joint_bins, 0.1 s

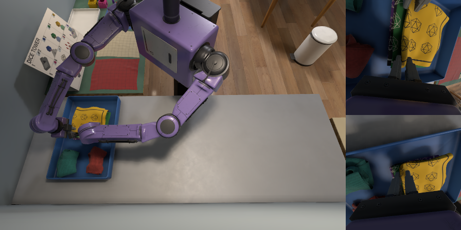R joints 85 4 54 25 -31 -97 -84, 638 -191 849, -16 -10 -98, -73 -66 19, 14. L joints 64 4 105 55 59 84 -28, 550 -89 848, -10 -43 -90, -72 -59 37, 16. Torso joints 778. Base. Camera 519 434 1757, -30 -29 -91, -67 75 -1

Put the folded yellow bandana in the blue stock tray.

128 128 129 127 128 129 127 56 129 129 127 130 127 127 129 44 128 128 128 128
